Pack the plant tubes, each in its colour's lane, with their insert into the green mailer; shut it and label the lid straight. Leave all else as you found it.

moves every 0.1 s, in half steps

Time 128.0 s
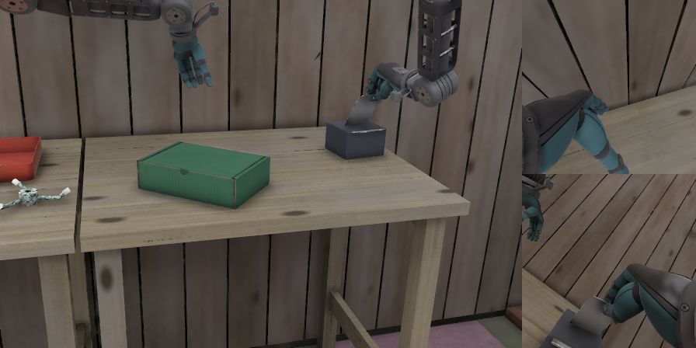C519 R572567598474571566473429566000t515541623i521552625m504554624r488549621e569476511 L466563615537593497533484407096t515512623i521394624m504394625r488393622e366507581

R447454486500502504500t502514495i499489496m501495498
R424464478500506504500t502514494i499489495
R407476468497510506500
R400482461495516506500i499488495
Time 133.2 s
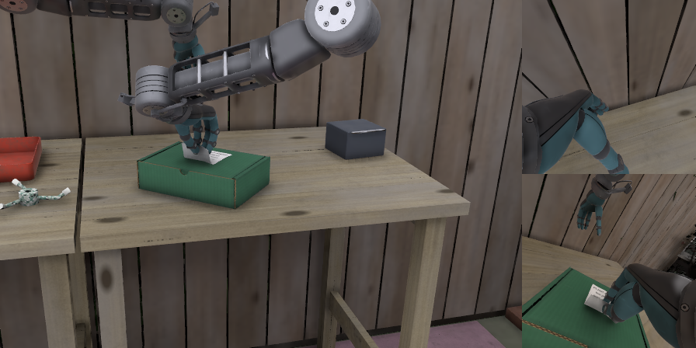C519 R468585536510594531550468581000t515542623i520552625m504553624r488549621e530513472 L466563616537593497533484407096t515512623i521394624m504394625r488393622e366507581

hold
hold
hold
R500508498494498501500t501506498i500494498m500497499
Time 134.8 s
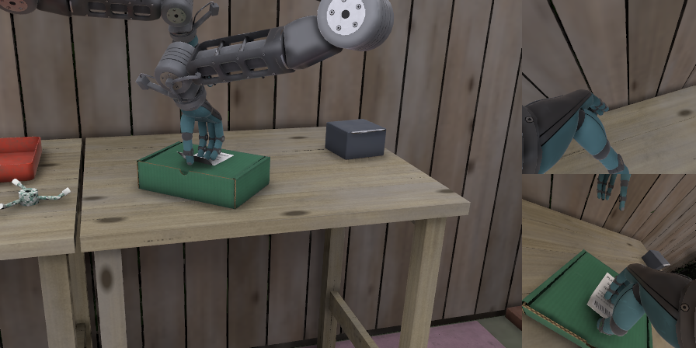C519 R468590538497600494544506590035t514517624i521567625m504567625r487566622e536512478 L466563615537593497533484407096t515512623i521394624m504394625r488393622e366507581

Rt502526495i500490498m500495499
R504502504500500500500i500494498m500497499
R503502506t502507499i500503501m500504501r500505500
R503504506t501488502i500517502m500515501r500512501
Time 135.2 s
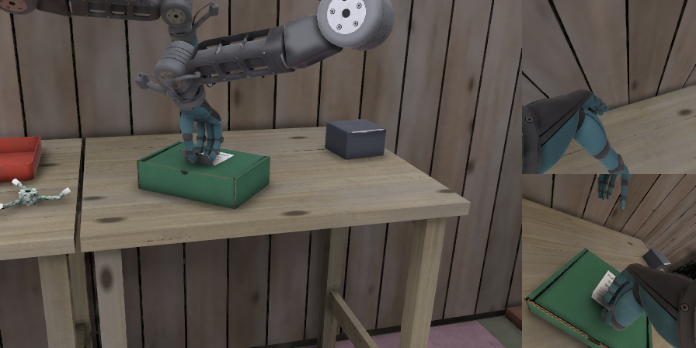C519 R468590537496600493544508590012t515535621i521559623m504563624r487564622e536512478 L466564615537593497533484407096t515512623i521394624m504394625r488393622e366507581

R502504502t500476503i500524502m500519501r501518500
R500502500t500476502i500520501m500517500r501513500
R497500494t500477501i501517501m500514501r500511499
R493502487t500479500i501515501m500511501
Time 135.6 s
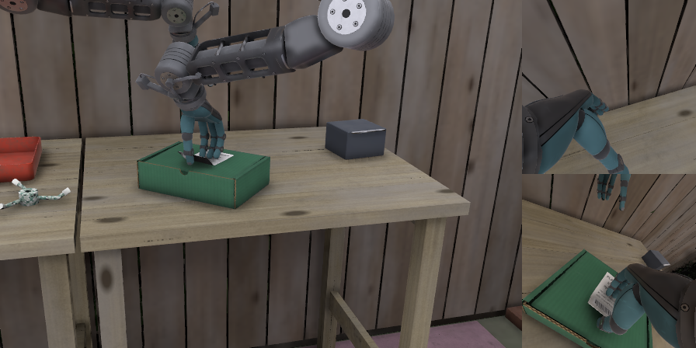C519 R468590537497600494544507590052t515513624i521579625m504582624r488582622e536512477 L466563616537593497533484407096t515512623i521394624m504394625r488393622e366507581

R495502491498500500500t500493500i501513500m500508501
R496504496t500503500r500501500
R498504496m500502501
R497504494498500502500
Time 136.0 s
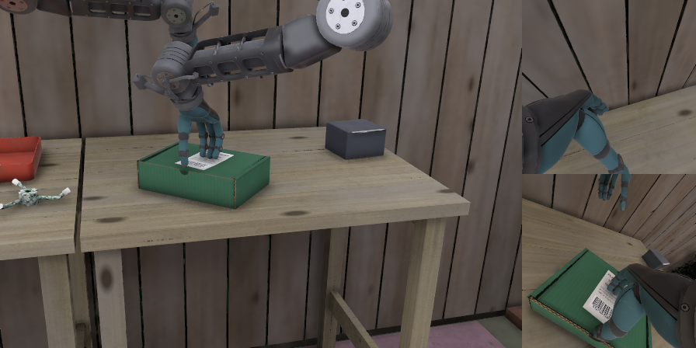C519 R467590536497600494544507590067t515507624i521590625m504588625r487585622e535512477 L466563615537593497533484407096t515512623i521394624m504394625r488393622e366507581

R497502492t500502500i500501500m500500501
R497502492i500496501m500499501
R497496494496500502500i500494501m500497501
R498490496i500494500m500495500
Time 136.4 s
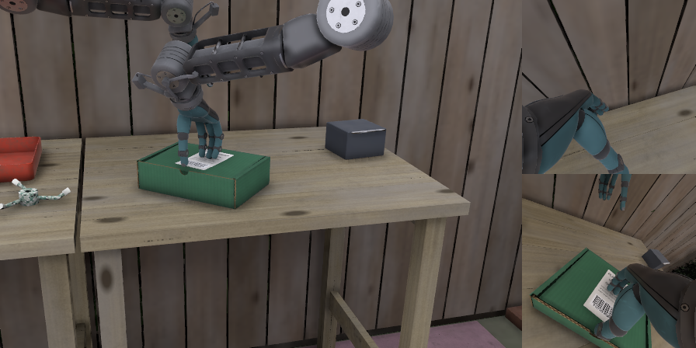C519 R467589535497600493544507590065t515509624i521589625m504590625r487585622e535512476 L466563615537593497533484407096t515512623i521394624m504394625r488393622e366507581

R504482504m500496500
R509480513
R513486526502500498500
R515496532506500497500
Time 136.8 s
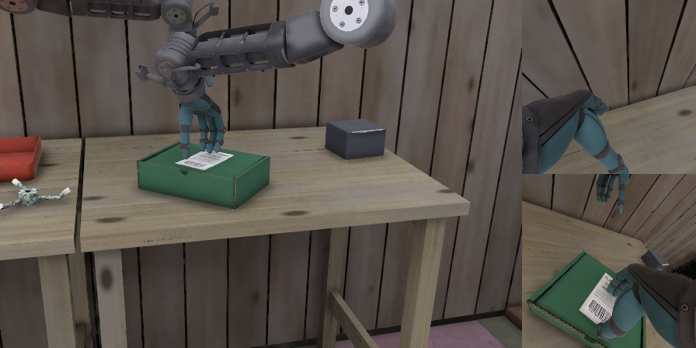C519 R468586537497600492544508590060t515509624i521584625m504585626r487585622e537511477 L466563615537593497533484407096t515512623i521394624m504394625r488393622e366507581

R515504532509500495500
R512510523509500495500
R507516513508500497500
R502518504506500497500
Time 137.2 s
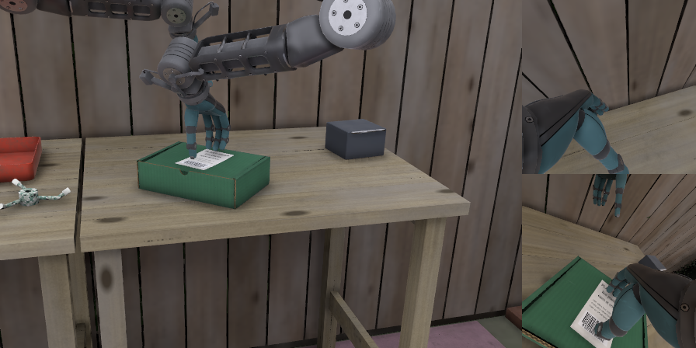C519 R470587542499600498544502590060t515509624i521584625m504585626r487585622e537512479 L466563615537593497533484407096t515512623i521394624m504394625r488393622e366507581

R498518500506500499500
R498516500504500498500
hold
hold
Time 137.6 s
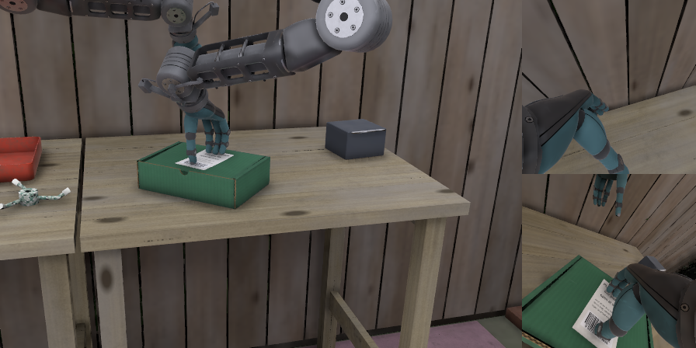C519 R470590543501600502544498590060t515509624i521584625m504584625r487585622e536513479 L466563615537593497533484407096t515512623i521394624m504394625r488393622e366507581

hold
R500496496500500500500t500487500i500512500m500514500r500512500
R500486496502500498500t500477498i500519500m500524499r500519500
R497466492506500497500t500478498m500525499
R494448485511500495500t500489498m500512499
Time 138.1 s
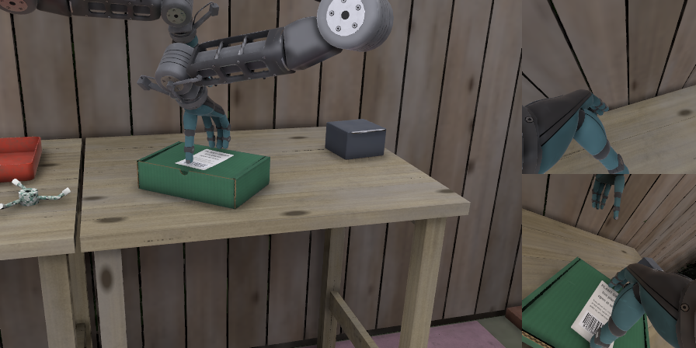C519 R470587542502600504544496590096t515490623i521602625m504605625r487602622e536512478 L466563615537593497533484407096t515512623i521394624m504394625r488393622e366507581

R489434475517500492500i500504499m500502500r500505500
R484428466526500487500
R478432459528500485500
R478438459528500487500m500499501
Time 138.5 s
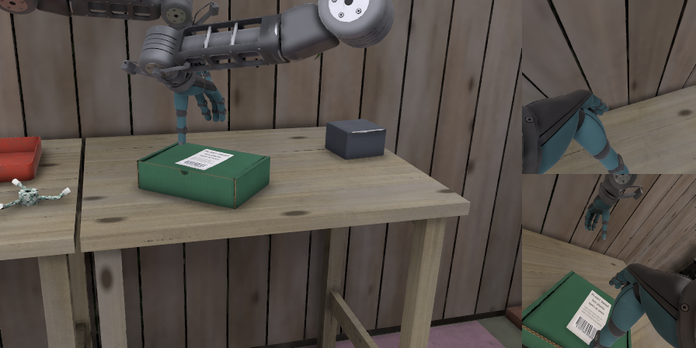C519 R467573536510598520543478588096t515487623i522606624m504607625r487607622e535509472 L466563615537593497533484407096t515512623i521394624m504394625r488393622e366507581

R485454470521500490500
R490470481515500494500m500499500
R495486491507500495500
hold
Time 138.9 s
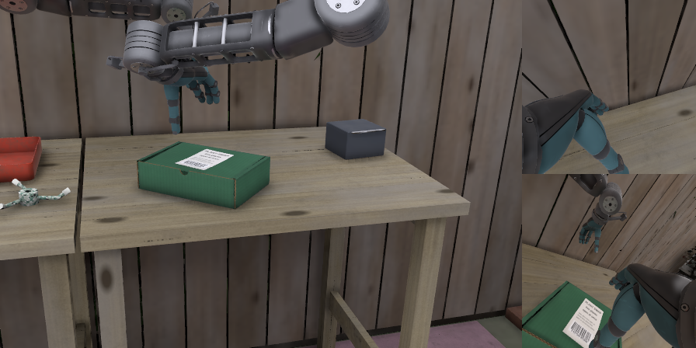C519 R465565532514594531541466585096t515487623i522606624m504606625r487607622e533507468 L466563615537593497533484407096t515512623i521394624m504394625r488393622e366507581

hold
hold
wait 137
R502508504498500502500t500514502i499493501m500491500r500492500
R505516509496500504500t500517502i499488501m500487500r500488500
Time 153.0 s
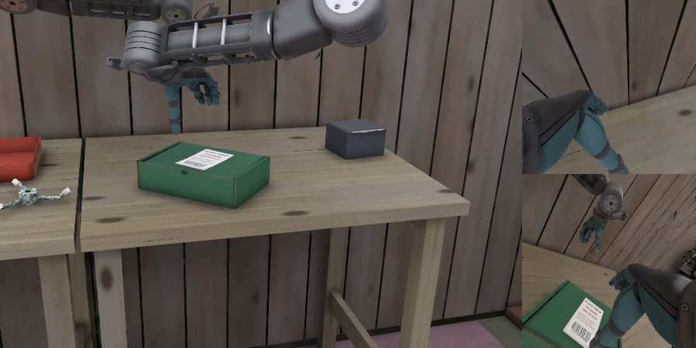C519 R465566533514594530541467585093t515494624i521602625m504602625r487603622e532508468 L466564615537593497533484407096t515512623i521394624m504394625r488393622e366507581

R508526515493500505500i500486501m500488500e508508515
R510532517489500505500t500505500i500494500m500495500r500490500e510510519
R510536519489500505500t500502500i500495500m500495500r500496500
R508536519489500507500t500504500i500499500m500498500r500496500
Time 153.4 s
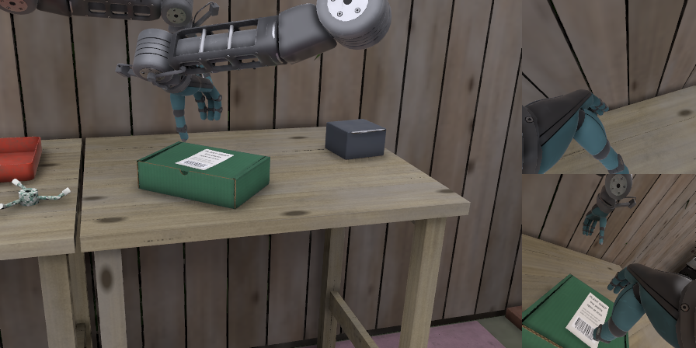C519 R467572536512596524542473587074t515503625i521592626m504593625r487592622e534509472 L466563615537593497533484407096t515512623i521394624m504394625r488393622e366507581

R508536519489500507500t500511500i500495500m500497500
R510534521487500505500t500503500i500498500
R510534521487500505500t500497500i500499500m500498500
R510536519489500507500
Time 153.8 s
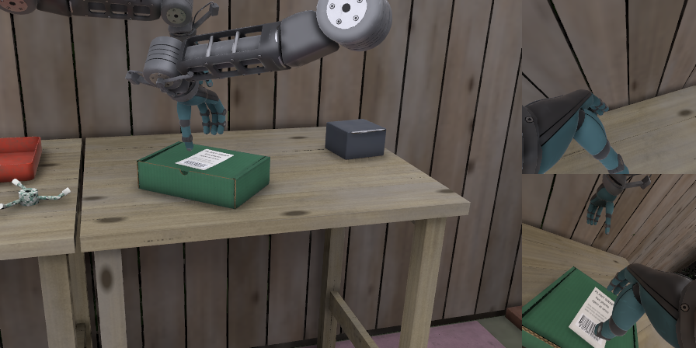C519 R469581540507599514543484589067t515507625i521589626m504590625r487590622e535511475 L466563615537593497533484407096t515512623i521394624m504394625r488393622e366507581

R510536519489500507500
R510534517489500505500
R505528513492500503500
R503524506
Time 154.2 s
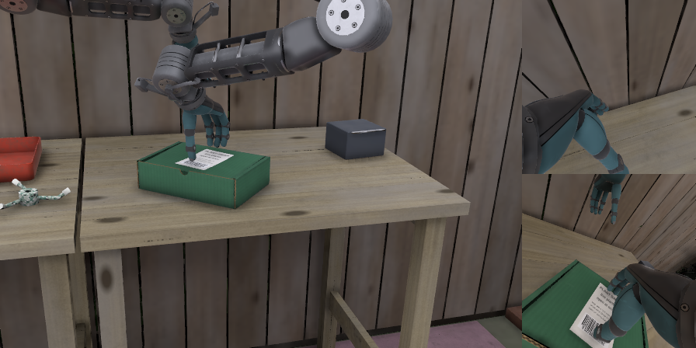C519 R470588543504600508544491590069t515505625i521589626m504589625r487590622e535513478 L466563615537593497533484407096t515512623i521394624m504394625r488393622e366507581

R502522502498500502500
R500518500498500502500
R500514500
R500514500
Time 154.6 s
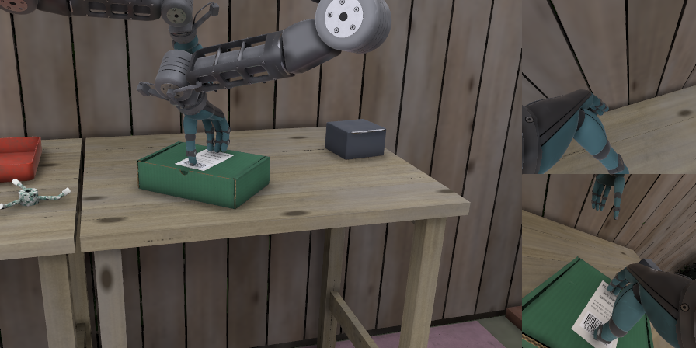C519 R470590543503600506544493590070t514504624i521589626m504589625r487590622e535513478 L466563616537593497533484407096t515512623i521394624m504394625r488393622e366507581

R500514498
hold
Rt502501500
R500512496502500498500
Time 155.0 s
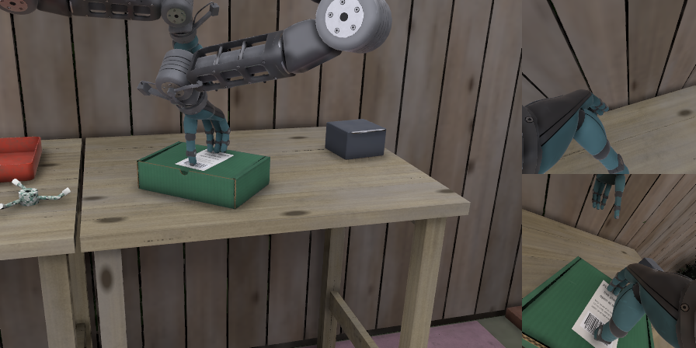C519 R470590543502600505544495590070t514504624i521589626m504589625r487590622e535513478 L466564615537593497533484407096t515512623i521394624m504394625r488393622e366507581

Rt503501500
hold
R500510498t503495501i500506500m500505500r500505500
R500504498t504483499i500517499m500517500r500516500
R500492498504500496500t504480498
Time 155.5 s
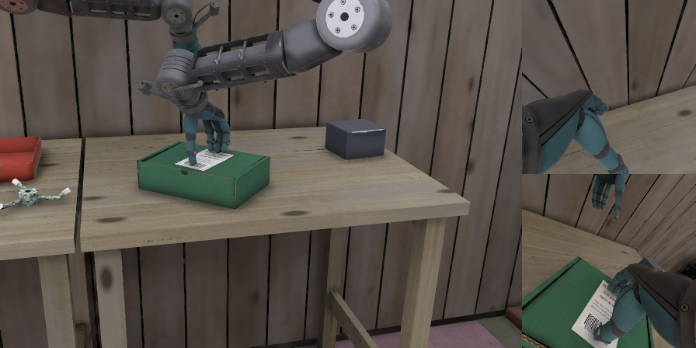C519 R471590543502600505544495590080t515501625i521596626m504595625r487596622e536513479 L466563616537593497533484407096t515512623i521394624m504394625r488393622e366507581

R498472496507500495500t503480495
R500448496511500493500t499493498
R498432496517500492500t498501500
R497422494521500490500t498504502
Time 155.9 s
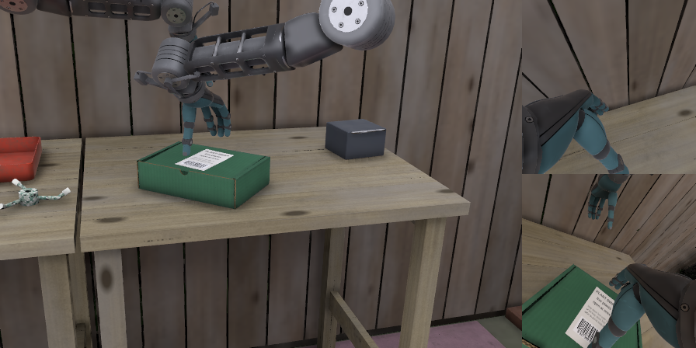C519 R471583543505599510543488589096t517483621i521604625m504606625r487606622e536511476 L466563615537593497533484407096t515512623i521394624m504394625r488393622e366507581

R497422494525500489500
R497428492526500487500t499502501
R497446494519500490500
R498464498513500493500
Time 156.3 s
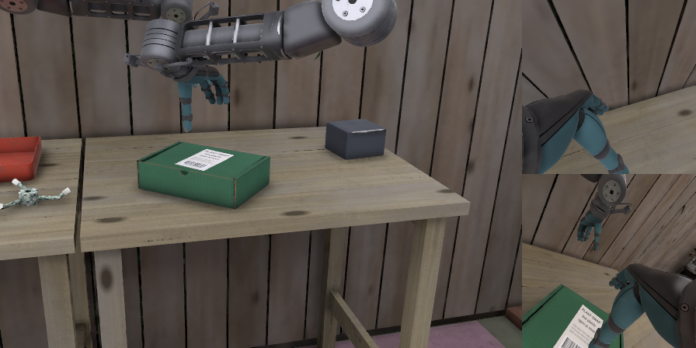C519 R470566542513595528541469586096t515488623i521604625m504606625r487606622e536508473 L466563615537593497533484407096t515512623i521394624m504394625r488393622e366507581

R500482500
hold
hold
hold
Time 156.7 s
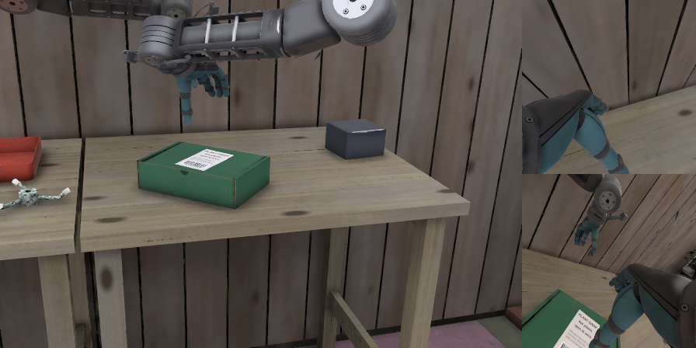C519 R470564542515594531541466585096t515488623i521604625m504606625r487606622e536508472 L466563615537593497533484407096t515512623i521394624m504394625r488393622e366507581

hold
hold
hold
hold
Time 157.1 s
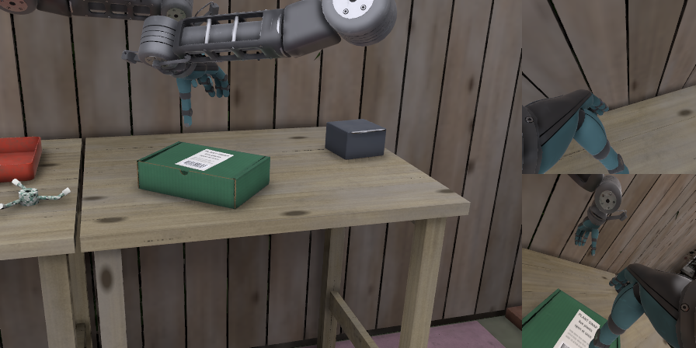C519 R470564542515594531541466585096t515488623i521604625m504606625r487606622e536508472 L466563615537593497533484407096t515512623i521394624m504394625r488393622e366507581

hold
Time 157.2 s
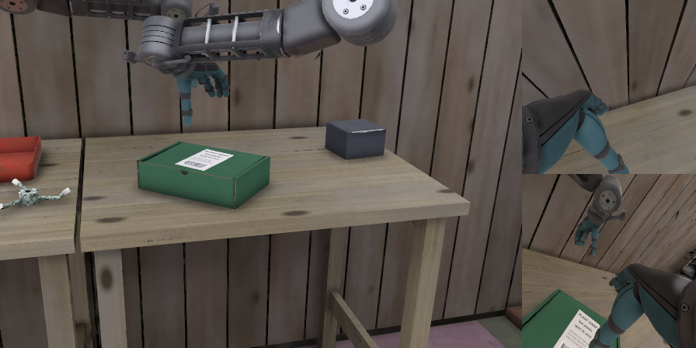C519 R470564542514594531541466585096t515488623i521604625m504606625r487606622e536508472 L466563615537593497533484407096t515512623i521394624m504394625r488393622e366507581

hold
hold
hold
hold
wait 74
done
